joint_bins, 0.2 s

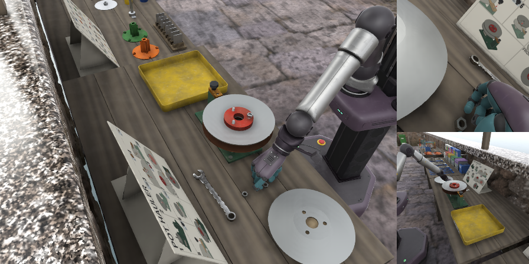R joints -40 40 -9 91 -5 13 16, 565 336 783, 0 0 -100, 91 41 0, 17, tips 17 24 106, 17 69 108, 6 44 74, -10 41 63, -22 40 58. Torso joints 536. Base. Camera 917 863 1674, -16 -66 -73, -97 22 1

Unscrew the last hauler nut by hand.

122 115 121 124 128 146 134 46 128 128 128 128 128 128 128 128 128 128 128 129 128 128 128 128 128 128 128
